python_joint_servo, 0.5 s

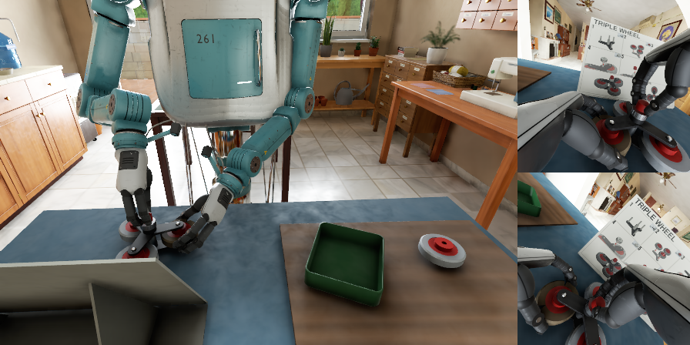R joints 7 25 -29 115 2 -74 38, 420 -188 87, 0 1 -100, 100 -3 0, 12, tips 15 33 124, 23 62 125, 6 59 125. L joints 9 -3 -42 71 -4 -14 73, 410 -125 28, 10 -82 -57, -99 -12 0, 73, tips 15 0 126, 24 -88 126, 7 -90 125. Torso joints 415. Base. Camera 904 -17 437, -87 12 -48, 14 99 -1
right.servo_j([0.124, 0.438, -0.503, 2.003, 0.039, -1.297, 0.667])
right.gripper.move(0.012)
right.move_thumb(0.015, 0.033, 0.124)
right.move_index(0.023, 0.062, 0.125)
right.move_middle(0.006, 0.059, 0.125)
left.servo_j([0.151, -0.049, -0.740, 1.238, -0.062, -0.245, 1.279])
left.gripper.move(0.073)
left.move_thumb(0.015, 0.000, 0.126)
left.move_index(0.024, -0.088, 0.126)
left.move_middle(0.007, -0.090, 0.125)
torso.move(0.415)
base.move(0.000, 0.000, 0.000)

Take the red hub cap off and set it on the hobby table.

right.servo_j([0.131, 0.439, -0.499, 2.029, 0.047, -1.331, 0.663])
right.gripper.move(0.000)
right.move_thumb(0.019, 0.059, 0.113)
right.move_index(0.021, 0.049, 0.121)
right.move_middle(0.006, 0.046, 0.119)
left.servo_j([0.150, -0.049, -0.740, 1.238, -0.063, -0.243, 1.278])
left.gripper.move(0.058)
left.move_thumb(0.016, -0.026, 0.126)
left.move_index(0.023, -0.072, 0.124)
left.move_middle(0.006, -0.075, 0.123)
